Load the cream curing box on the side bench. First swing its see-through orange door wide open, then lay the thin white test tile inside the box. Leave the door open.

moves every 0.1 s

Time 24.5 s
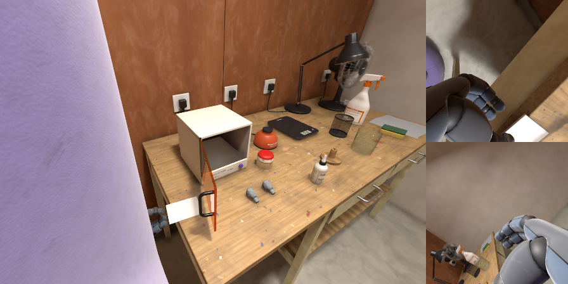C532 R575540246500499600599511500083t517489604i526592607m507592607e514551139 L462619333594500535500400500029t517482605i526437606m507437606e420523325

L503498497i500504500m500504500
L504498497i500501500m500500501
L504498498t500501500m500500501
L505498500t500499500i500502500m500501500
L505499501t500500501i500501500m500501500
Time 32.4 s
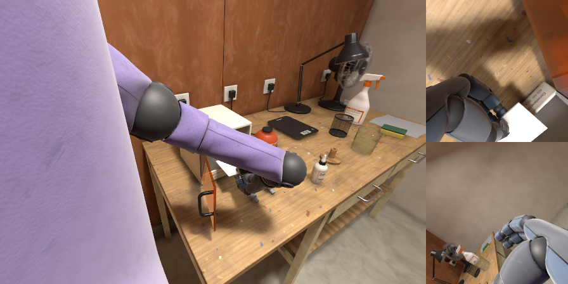C532 R575540246500499600599511500083t517489604i526592607m507592607e514551139 L520596354463519591493402518000t517468605i526454606m507454606e475528316

L489503513
L486505517
L484507521
L485509521
L487510518
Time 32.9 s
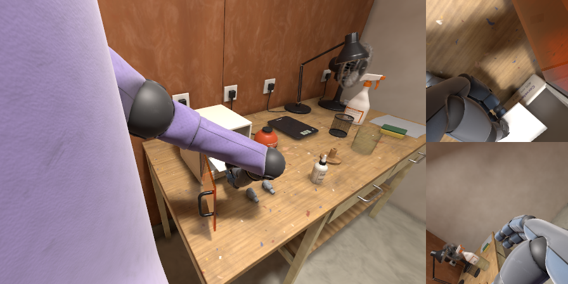C532 R575540246500499600599511500083t517489604i526592607m507592607e514551139 L513600365463519591493402518000t517468605i526454606m507454606e472528318

L490509513
L493508508
L496507505
L498506502
L499505501
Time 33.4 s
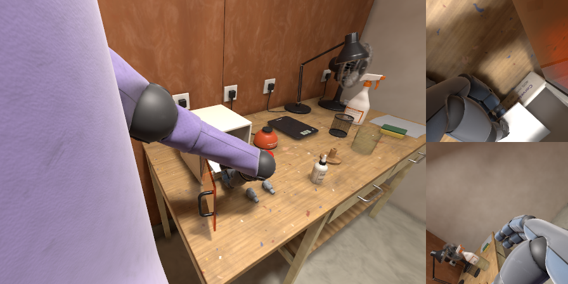C532 R575540246500499600599511500083t517489604i526592607m507592607e514551139 L511605369463519591493402518000t517468605i526454606m507454606e473529316

L499503500
L499501499
hold
L499499499
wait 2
Lt501493498i500505498m500503499
L498499498t500501500i500501500m500501500
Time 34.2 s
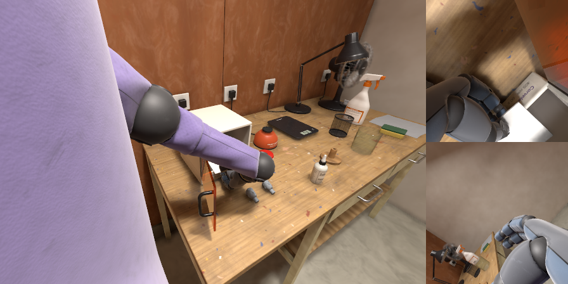C532 R575540246500499600599511500083t517489604i526592607m507592607e514551139 L511606369463519591493402518000t517468605i526454606m507454606e475529315

Lt500502500i500498500m500498500
Lt500504500i500496500m500496500
L499498499t500510500i500488500m500489500
Lt500524499i500477500m500479500
L499498498t500531500i500470500m500474501
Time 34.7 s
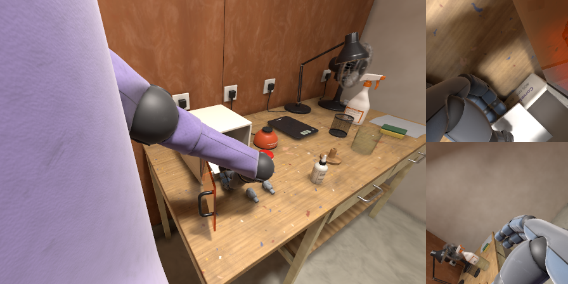C532 R575540246500499600599511500083t517489604i526592607m507592607e514551139 L510606368463519591493402518033t517485606i526436607m507436607e474529315

L500498496t500525500i500474500m500474500
L502497494
L504495492
L505494490499499500500i500495500m500495500
L504491491499499499500i500498500m500498500
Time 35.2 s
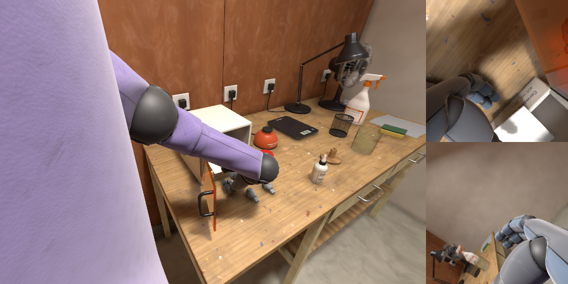C532 R575540246500499600599511500083t517489604i526592607m507592607e514551139 L512605365463520591493402519075t517505606i526415607m507415607e473529315

L503484494497498498500
L500479498495497498500i500501500m500501500
L499475502494497497500
L497474505494496497500
L495479509495496498500e491487514
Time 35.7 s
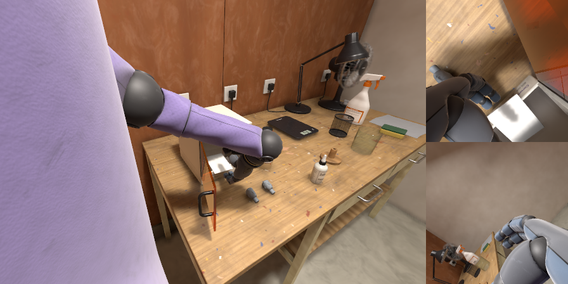C532 R575540246500499600599511500083t517489604i526592607m507592607e514551139 L512595365459529586487404527074t517505606i526415607m507415607e467526323

L493485512497498499500
L491491514499499499500
L490495516
L490498515
L492498513
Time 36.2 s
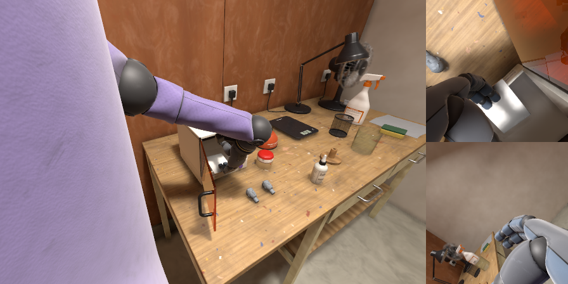C532 R575540246500499600599511500083t517489604i526592607m507592607e514551139 L508591374458532585485405529074t517505606i526415607m507415607e463522327

L494498509
L496498505500500500500
hold
hold
hold
L500500499
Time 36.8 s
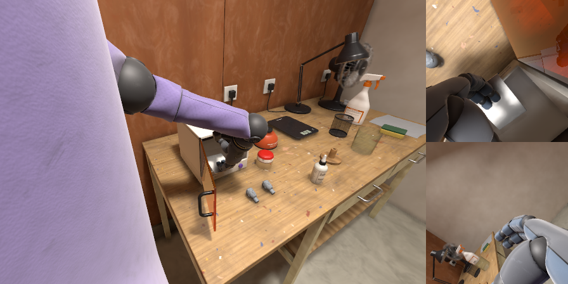C532 R575540246500499600599511500083t517489604i526592607m507592607e514551139 L507591376458533585485405529074t517505606i526415607m507415607e463521328

L500502499
L500504499
L499505499
L499505499
L499498499
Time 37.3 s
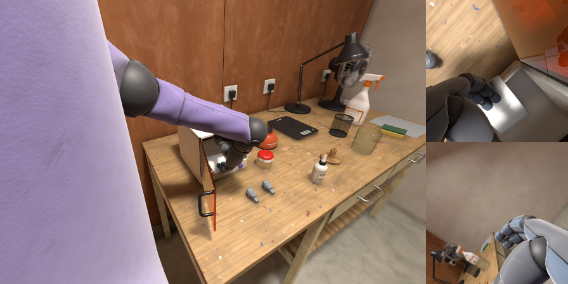C532 R575540246500499600599511500083t517489604i526592607m507592607e514551139 L507594376458533585485405529072t517505606i526418607m507418607e464522327

Li500497499m500497499
hold
Li500499500m500499500
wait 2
L500500499
L499500499
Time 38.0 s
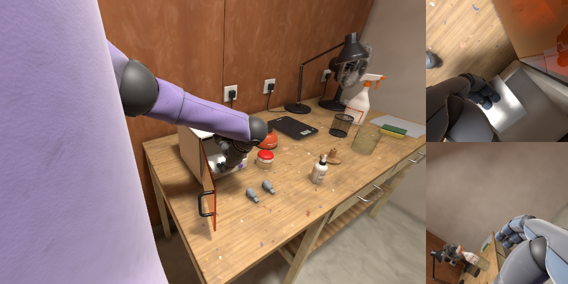C532 R575540246500499600599511500083t517489604i526592607m507592607e514551139 L507593376458533585485405529073t517505606i526416607m507416607e464522327

L497500503
L495500507
L492499511i500498500
L491499513
L491499514i500497499m500497499
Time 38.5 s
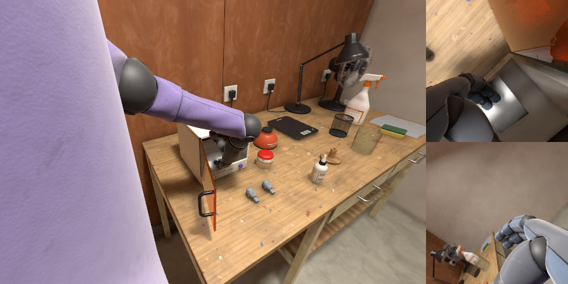C532 R575540246500499600599511500083t517489604i526592607m507592607e514551139 L504593381458533585485405529073t517505606i526416607m507416607e463521328

L492499512
L493499509
L494499506i500497500
L497495503
L498492501i500497500m500497500
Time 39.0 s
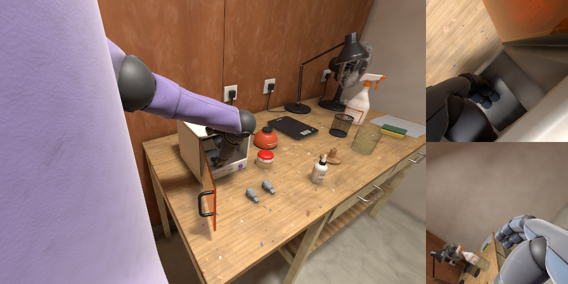C532 R575540246500499600599511500083t517489604i526592607m507592607e514551139 L502592385458533585486405529075t517505606i526414606m507414606e463521328

L499493500i500499500m500499500
Li500501500m500501500
hold
hold
L501498495
L504498491
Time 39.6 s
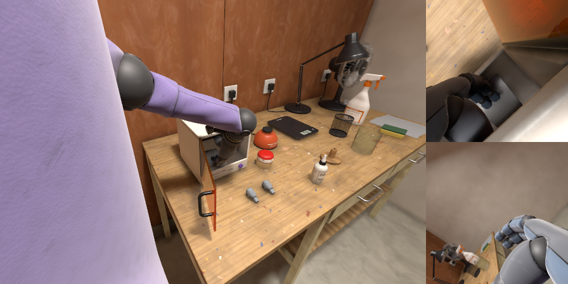C532 R575540246500499600599511500083t517489604i526592607m507592607e514551139 L502591384458533585485405529075t517505606i526414606m507414606e462520329

L507498486
L510498480
L513497474
L515496472
L516492471
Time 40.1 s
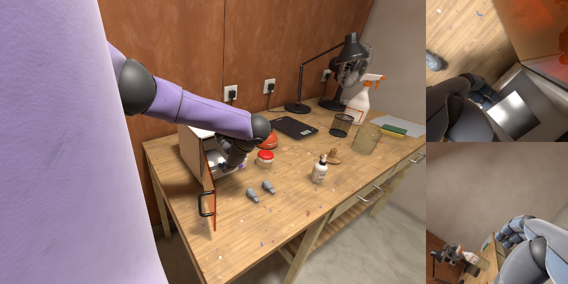C532 R575540246500499600599511500083t517489604i526592607m507592607e514551139 L509591372458532585485405529075t517505606i526414606m507414606e463522327

L515488471
L515483471
L515478472
L514477475
L511480479
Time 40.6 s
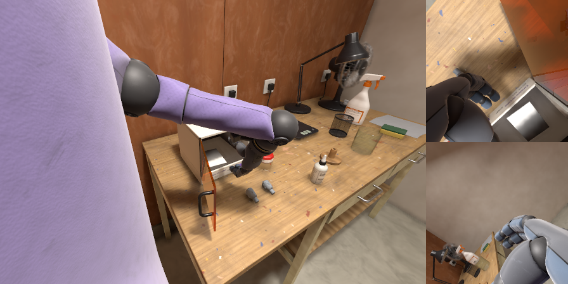C532 R575540246500499600599511500083t517489604i526592607m507592607e514551139 L516582359458533585485405529075t517505606i526414606m507414606e465522327

L507485484
L504490489
L502495495
hold
hold
L499498499
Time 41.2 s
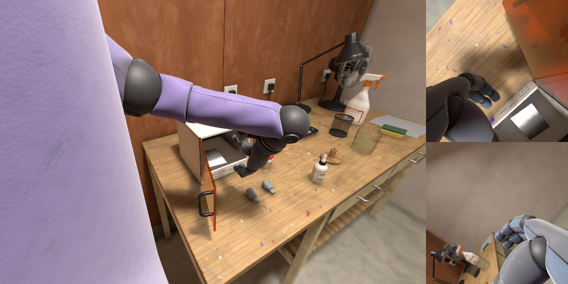C532 R575540246500499600599511500083t517489604i526592607m507592607e514551139 L518578354458532585485405529075t517505606i526414606m507414606e466522326

hold
hold
hold
hold
hold
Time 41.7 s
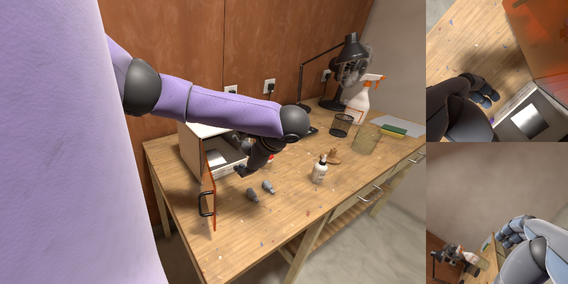C532 R575540246500499600599511500083t517489604i526592607m507592607e514551139 L518578354458532585485405529075t517505606i526414606m507414606e466522326

hold
hold
hold
hold
hold
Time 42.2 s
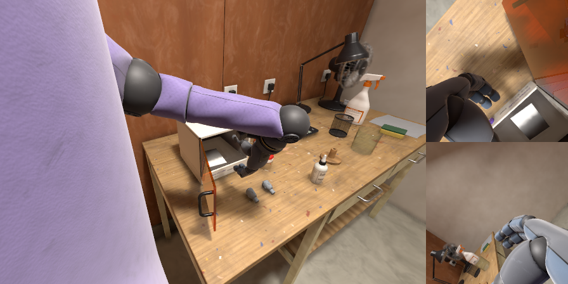C532 R575540246500499600599511500083t517489604i526592607m507592607e514551139 L518578354458532585485405529075t517505606i526414606m507414606e466522326

done
